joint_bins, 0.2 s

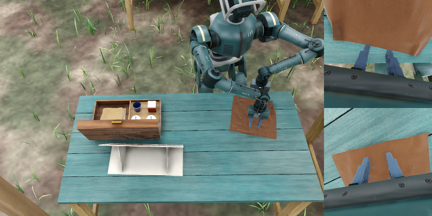R joints 95 8 -112 80 83 -73 103, 528 -21 64, 24 -12 -96, -47 -88 0, 36. L joints 100 29 -115 124 86 -68 65, 329 83 63, 0 0 -100, -48 -88 0, 36. Torso joints 370. Base. Camera 1305 -705 1558, -57 11 -82, 24 97 -4

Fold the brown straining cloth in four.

117 121 124 108 125 136 119 84 119 125 120 119 119 134 126 83 128 128 128 128
